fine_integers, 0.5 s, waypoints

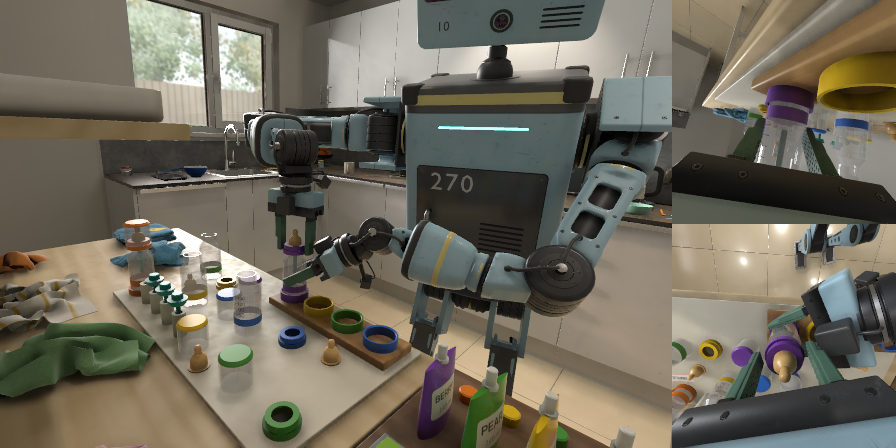R 330 -312 143, 1 0 -100, -5 100 0, 60. L 332 -312 75, 28 -81 -51, 95 32 1, 50. Base. Camera 907 128 380, -83 -49 -25, -51 86 3
33016,-31168,14262,-829,31315,-70,6005,33181,-31152,7470,12800,17807,-7148,5040,0,0,0

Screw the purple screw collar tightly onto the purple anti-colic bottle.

33035,-31175,14267,-4554,30982,-54,4405,33124,-31149,7488,12784,17803,-7139,4003,-65,1,-6
